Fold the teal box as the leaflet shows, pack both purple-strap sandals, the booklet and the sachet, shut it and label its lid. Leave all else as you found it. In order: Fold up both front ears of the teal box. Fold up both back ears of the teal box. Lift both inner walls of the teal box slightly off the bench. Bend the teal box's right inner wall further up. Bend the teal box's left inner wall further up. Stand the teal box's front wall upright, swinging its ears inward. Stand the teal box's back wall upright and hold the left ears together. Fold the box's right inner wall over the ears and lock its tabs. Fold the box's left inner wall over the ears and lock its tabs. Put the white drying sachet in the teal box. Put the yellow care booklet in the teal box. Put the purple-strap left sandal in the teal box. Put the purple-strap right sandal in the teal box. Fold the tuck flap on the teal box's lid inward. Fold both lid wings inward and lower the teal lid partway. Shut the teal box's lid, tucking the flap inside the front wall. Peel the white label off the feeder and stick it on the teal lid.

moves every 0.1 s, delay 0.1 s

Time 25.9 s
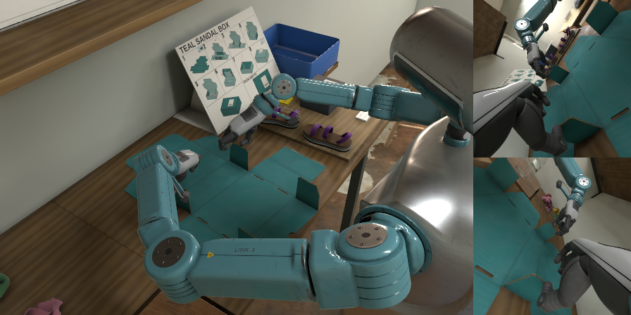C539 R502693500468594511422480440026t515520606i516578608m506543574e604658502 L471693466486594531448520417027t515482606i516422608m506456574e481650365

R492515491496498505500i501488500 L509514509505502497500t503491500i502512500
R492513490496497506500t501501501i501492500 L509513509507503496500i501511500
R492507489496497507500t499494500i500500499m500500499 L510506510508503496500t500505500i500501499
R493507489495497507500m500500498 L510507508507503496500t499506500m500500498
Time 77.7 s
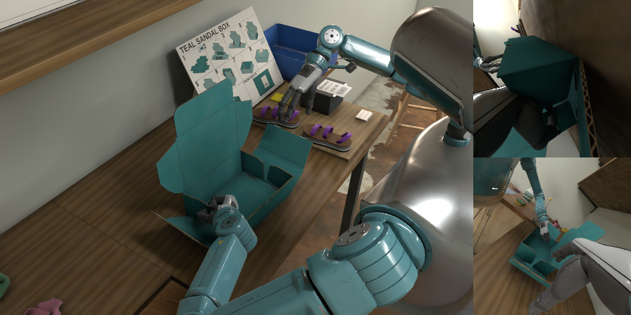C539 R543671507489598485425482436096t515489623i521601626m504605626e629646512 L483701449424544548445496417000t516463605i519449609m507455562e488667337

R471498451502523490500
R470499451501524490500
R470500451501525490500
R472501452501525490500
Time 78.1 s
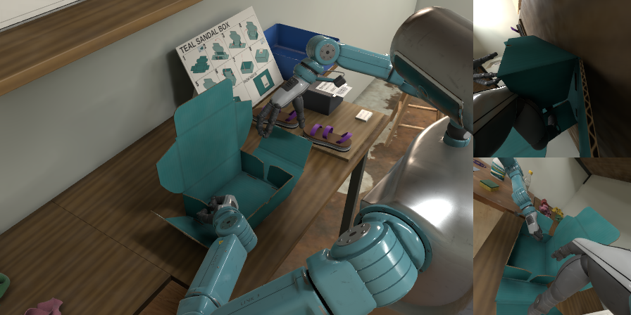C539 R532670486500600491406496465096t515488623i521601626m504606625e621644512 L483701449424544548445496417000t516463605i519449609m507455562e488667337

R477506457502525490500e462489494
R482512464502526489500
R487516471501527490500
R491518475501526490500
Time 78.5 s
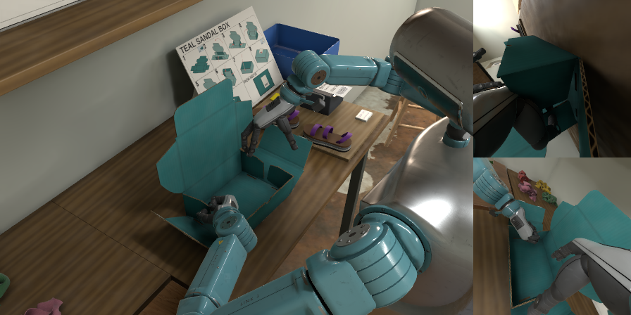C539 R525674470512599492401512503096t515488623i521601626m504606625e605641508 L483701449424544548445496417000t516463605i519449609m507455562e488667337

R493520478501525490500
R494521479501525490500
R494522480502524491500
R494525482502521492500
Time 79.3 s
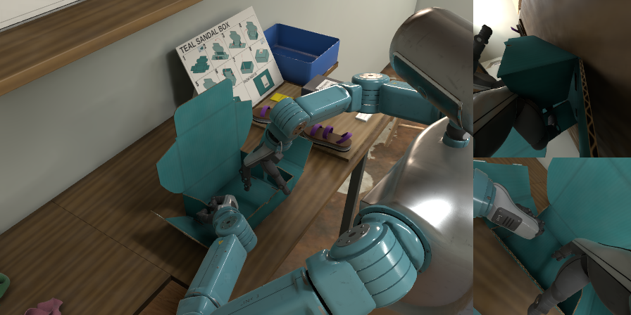C539 R523694457525596485418529549096t515488623i521601626m504606625e588648497 L483701449424544548445496417000t516463605i519449609m507455562e488667337

R498527501
R498524502e504508499
R498519502
R498513502
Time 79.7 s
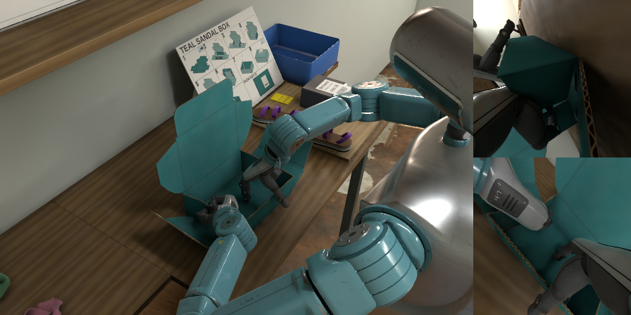C539 R522704458525596485418529549096t515487623i521601626m504606625e590652496 L483701449424544548445496417000t516463605i519449609m507455562e488667337

R498508501
hold
Rt501504501
Rm500502501
Rt501505502 L495514499502499503500
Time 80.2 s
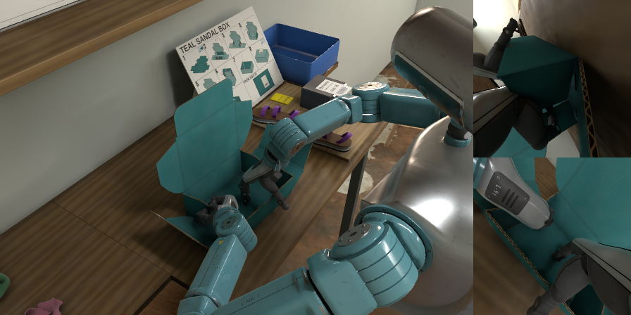C539 R522704458524596486418528549096t515486622i521601626m504604625e590653496 L483701449424544548445496417000t516463605i519449609m507455562e488667337

Rm500503500 L495512498500498501500
Rm500504500 L494510497497497498500
L494507497496497497500
Rt500506502m501504500 L494503497496496496500
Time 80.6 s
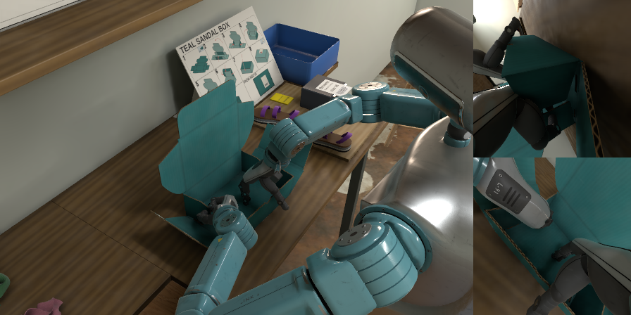C539 R522704458524596486417528549096t515486622i521601626m504605625e590653496 L483702448425549544447495415000t516463605i519449609m507455562e487666338

L495500497495496495500
Rt500506502 L496499496495496495500
Rm500505500 L498500497496498497500
hold
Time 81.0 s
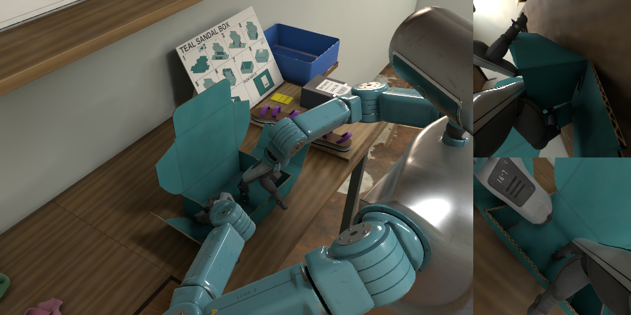C539 R521704458524596486417528549096t515488623i521601626m505606625e590653496 L482701446427556538451494413000t516462606i519449609m507455563e486663339

Rt501505501
hold
Rt503504501
Rt504515500
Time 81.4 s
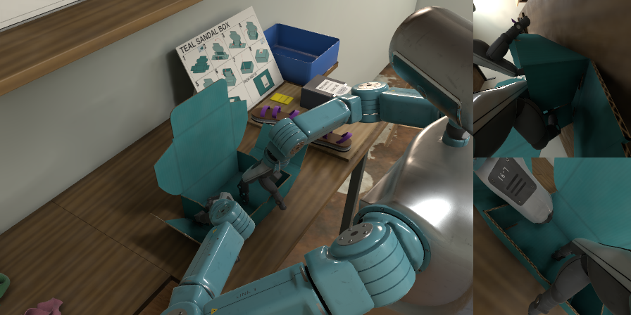C539 R521704458523596486417527549096t515492624i521601626m505606625e590653496 L482701446427557538450493413000t516462606i519449609m507455563e485663339

Rt504515500
Rt504515499
Rt503514497
Rt501509499
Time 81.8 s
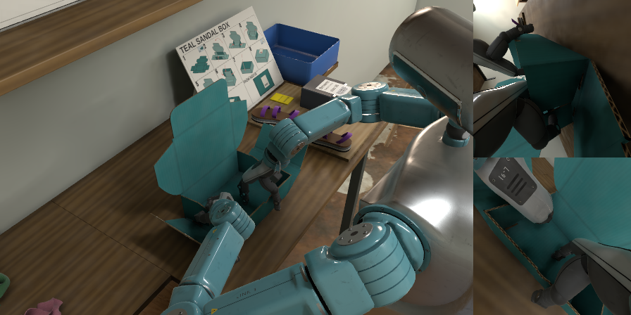C539 R521704458523596486417527549080t520508623i521601626m505606625e590653496 L482701446427556538450493413000t516462606i519449609m507455563e486663339

Rt499500501
hold
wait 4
Rt500508501i500501500
Rt500512501
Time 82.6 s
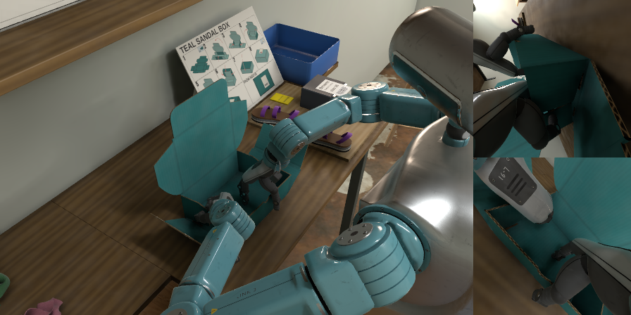C539 R521704458523596486417527549081t519508624i521601626m505606625e590653496 L482701446427556538450493413000t516462606i519449609m507455563e486663339

Rt500515501
Rt501514500
Rt500508499
Rt499499499
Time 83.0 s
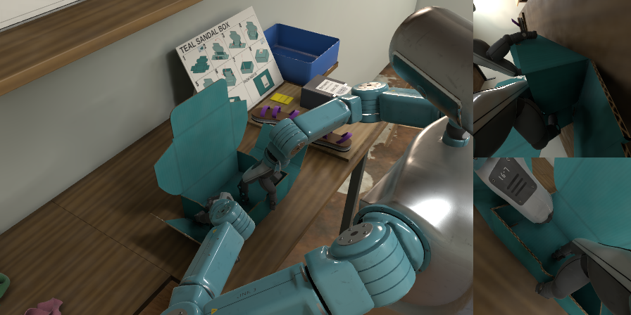C539 R521704458523596486417527549068t519521625i521602625m505606625e590653496 L482701446427556538450493413000t516462606i519449609m507455563e486663339

hold
hold
hold
hold
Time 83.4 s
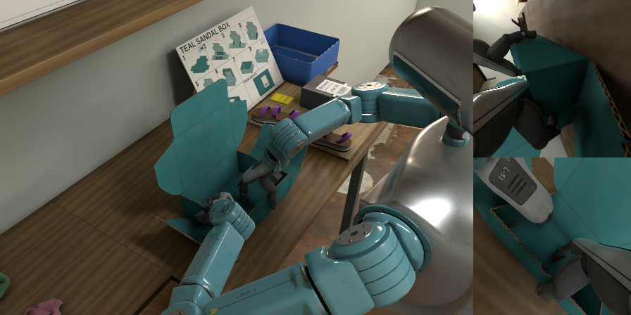C539 R521704458523596486417527549072t518517624i521602625m505606625e590653496 L482701446427556538450493413000t516462606i519449609m507455563e486663339

L499504497500497500500
L499505495500496501500
L499505496500497501500
Rt499493500
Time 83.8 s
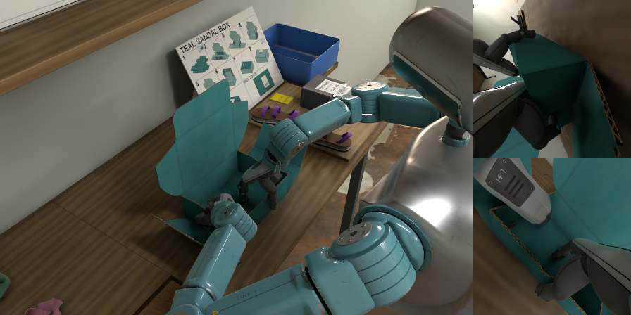C539 R521704458523596486417527549072t518517624i521602625m505606625e590653496 L482701445425555536453494412000t516462606i519449609m507455563e486664338

Rt498488500
Rt498486500
Rt498489500
Rt499496500
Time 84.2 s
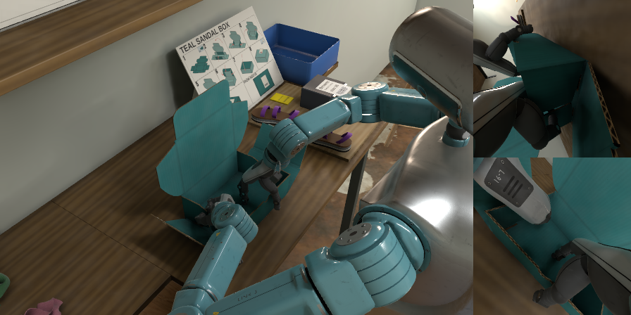C539 R521704458523596486417527549086t516503624i521602625m505606625e590653496 L482701445425555536453494412000t516462606i519449609m507455563e486664338

Rt500504500
hold
L498504498499498501500
L499505498501498504500
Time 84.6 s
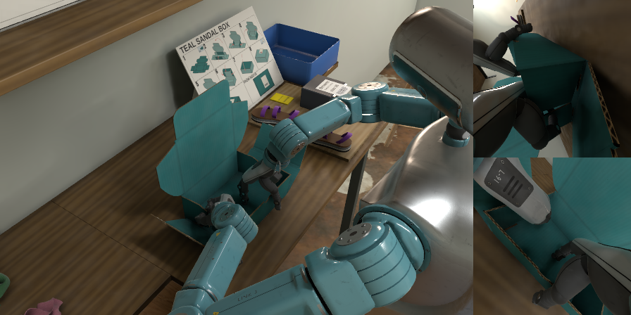C539 R521704458523596486417527549084t516505624i521602625m505606625e590653496 L482701445425555536453494412000t516462606i519449609m507455563e487665338

L499506498503498506500
L498505497504498507500
L498505497503498506500
L498504498
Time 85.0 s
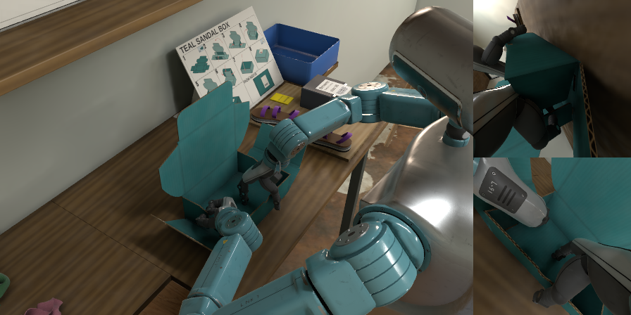C539 R521704458523596486417527549083t516506624i521602625m506607625e590653496 L482702445420546538455496411000t516462606i519449609m507455563e489668337

hold
L498505499500499502500
hold
hold
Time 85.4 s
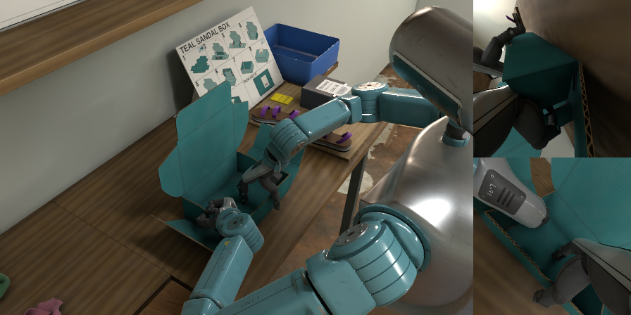C539 R521704458523596486417527549083t516506624i521602625m506607625e590653496 L482702445420546538455496411000t516462606i519449609m507455563e489668337

Rt502511500
Rt503517500
Rt504521499
Rt504518498 L498504498
Rt503510499 L498504498500499501500
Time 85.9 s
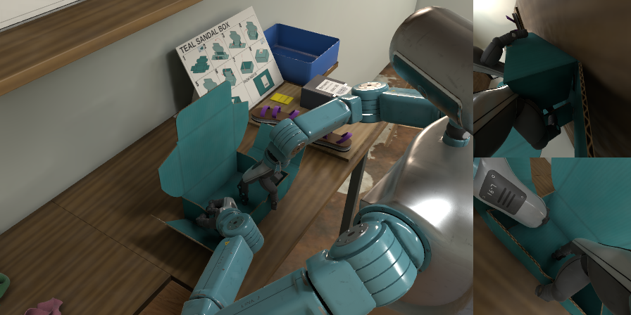C539 R521704457523596486417527549069t519521624i521602625m506608625e590653496 L482702445420546538455496411000t516462606i519449609m507455563e489669337

Rt501498500
hold
hold
Rt498485501
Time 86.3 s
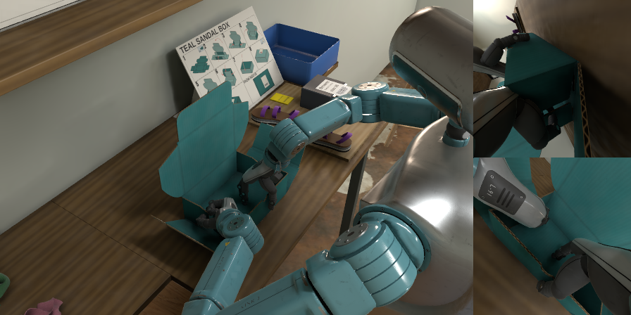C539 R521704458523596486417527549069t520521624i521602625m506607625e590653496 L482702445420546538455496411000t516462606i519449609m507455563e489669337

Rt497479500
Rt496479500 Lt504480485i505519483
Rt498492499
Rt501506500
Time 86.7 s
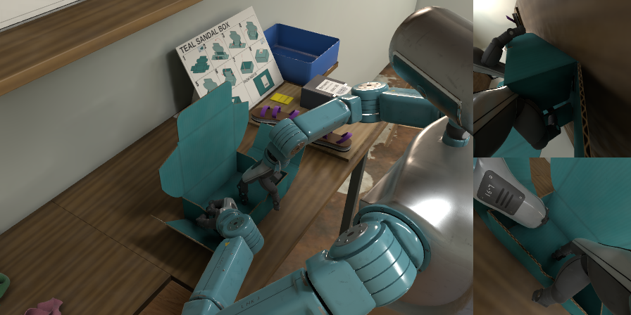C539 R521704458523596486417527549089t517501624i521602625m506607625e590653496 L482702445420546538455496411000t516462606i519449609m507455563e489669336

Rt502511500 L497504499501499503500e501501500
Rt502510500 L497504499502499504500
Rt501506500
hold
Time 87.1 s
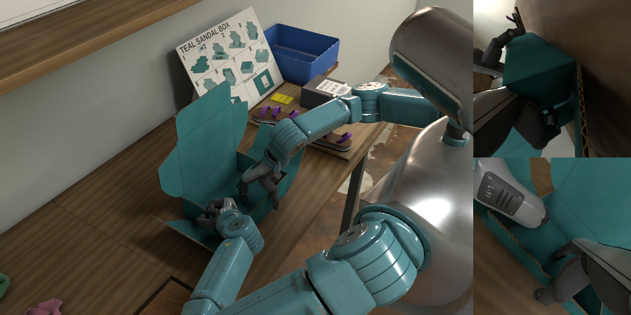C539 R521704458523596486417527549079t518511624i521602625m506607625e590653496 L482702445419544539455497411000t516462605i519449609m507455563e489668336

L498505499500499503500
hold
hold
hold
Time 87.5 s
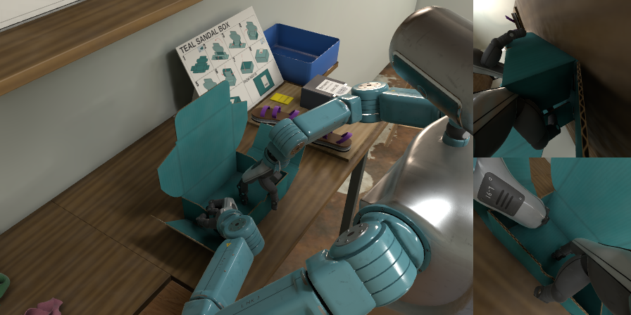C539 R521704458523596486417527549077t519513624i521602625m506607625e590653496 L482702445419544539455496411000t516462605i519449609m507455563e489668337

hold
hold
R503491500t497483500i500496500m498489500 L498505498
R504475500t497479500i500501500m498494500
R503456499499500499500t497478498i500505498m499498500
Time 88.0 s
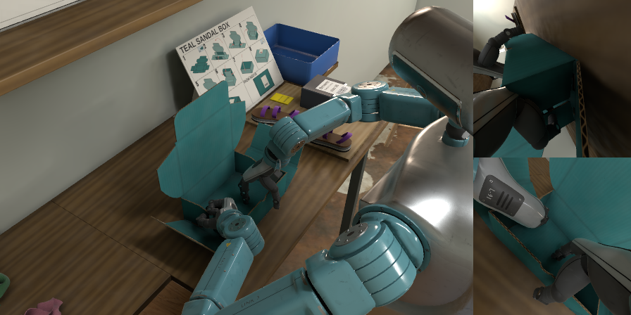C539 R522700458524596486418528549085t517500625i521600626m504600625e590651497 L482702445419544539455496411000t517462605i519449608m507455562e489668337

R503448500499497501500m500506500
R504454511499485505500
R504466524498472509500i500503499
R504477532497465513500t500499500e543493526
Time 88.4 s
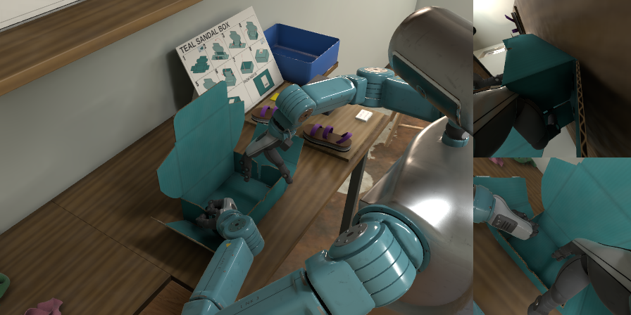C539 R524681462520597489407523530096t515488623i521602625m504606625e595643503 L482701445419544539456496411000t517462605i519449608m507455562e489668337

R504484534496462514500
R504488535497461515500
R503489536497461515500
R503489537497461515500
